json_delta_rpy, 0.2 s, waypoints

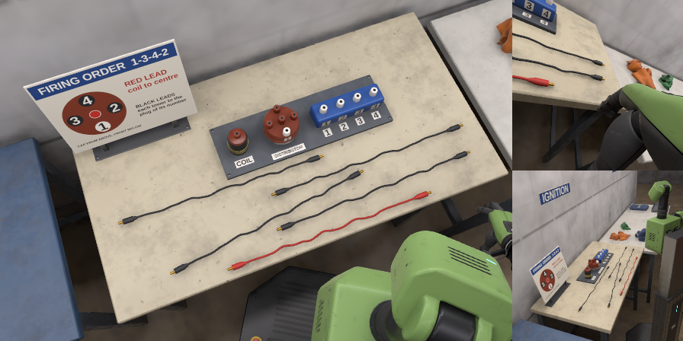R 347 -349 84, 0 0 -100, 100 0 0, 96, tips 15 -12 123, 23 106 124, 6 106 125, -10 40 66. Base. Camera 23 193 1242, 31 6 -95, 19 -98 0

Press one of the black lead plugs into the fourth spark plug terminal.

{"arm": {"position": {"x": 1.0, "y": 0.1, "z": -0.2}, "rotation": {"roll": 0.0, "pitch": 0.1, "yaw": 0.0}, "thumb": {"thumb_x": -0.1, "thumb_y": 0.3, "thumb_z": 0.1}, "index": {"index_x": -0.1, "index_y": 0.1, "index_z": 0.0}, "middle": {"middle_x": -0.2, "middle_y": 0.0, "middle_z": 0.0}, "ring": {"ring_x": 0.0, "ring_y": 0.0, "ring_z": -0.1}}, "base": {"forward": 0.0, "left": 0.0, "turn_left": 6.5}}
